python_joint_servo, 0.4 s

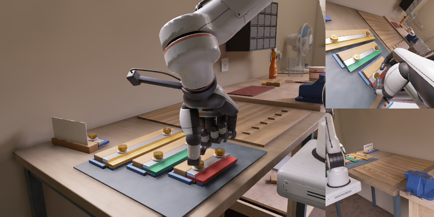R joints -72 18 102 -57 110 113, 300 381 51, -2 0 -100, 35 -94 -1, 17, tips 23 39 154, 24 93 156, 9 62 102, -14 58 90, -31 57 80. Torso joints 435. Camera -38 858 317, 67 -71 -24, -73 -68 -4
arm.servo_j([-1.265, 0.313, 1.789, -0.999, 1.912, 1.964])
arm.gripper.move(0.017)
arm.move_thumb(0.023, 0.039, 0.154)
arm.move_index(0.024, 0.093, 0.156)
arm.move_middle(0.009, 0.062, 0.102)
arm.move_ring(-0.014, 0.058, 0.090)
arm.move_little(-0.031, 0.057, 0.080)
torso.move(0.435)

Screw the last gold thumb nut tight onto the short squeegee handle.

arm.servo_j([-1.256, 0.233, 1.722, -1.109, 2.135, 1.828])
arm.gripper.move(0.026)
arm.move_thumb(0.023, 0.031, 0.157)
arm.move_index(0.023, 0.102, 0.158)
arm.move_middle(0.009, 0.062, 0.105)
arm.move_ring(-0.014, 0.057, 0.094)
arm.move_little(-0.030, 0.056, 0.084)
